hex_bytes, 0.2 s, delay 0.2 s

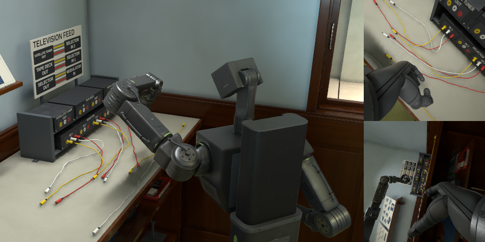R 233 897 1688, -78 -50 -38, -52 18 83, 81, tips 13 -11 103, 18 89 104, 4 90 105, -10 90 102, -23 87 86. L -157 712 1924, 2 58 81, 48 -72 50, 10, tips 14 -23 90, 14 -56 91, 5 -36 62, -9 -34 55, -18 -32 50. Base. Camera 892, 1 36 93, 100 -3 0

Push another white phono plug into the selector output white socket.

8008008008008008000008008008008008008008008008008008008008008008007507837D484B72994DDE0800800800800800800800800800800800800800800800800800800
